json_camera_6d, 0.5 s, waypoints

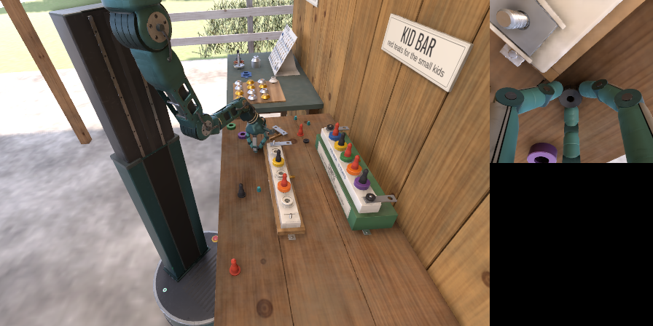R 56 -77 1230, 5 77 64, -94 26 -23, 25, tips 0 -21 152, 17 10 153, -19 11 153. Base. Camera 747, -5 -77 -64
{"arm": {"position": [0.056, -0.077, 1.230], "rotation": [0.345, 0.586, -0.733, -0.937, 0.258, -0.235], "gripper": 0.025, "thumb": [0.000, -0.021, 0.152], "index": [0.017, 0.010, 0.153], "middle": [-0.019, 0.011, 0.153]}, "base": [0.000, 0.000, 0.000]}

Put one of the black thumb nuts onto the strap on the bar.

{"arm": {"position": [0.056, -0.077, 1.231], "rotation": [0.352, 0.585, -0.731, -0.935, 0.262, -0.240], "gripper": 0.006, "thumb": [0.000, -0.008, 0.146], "index": [0.000, 0.000, 0.143], "middle": [-0.002, 0.001, 0.144]}, "base": [0.000, 0.000, 0.000]}
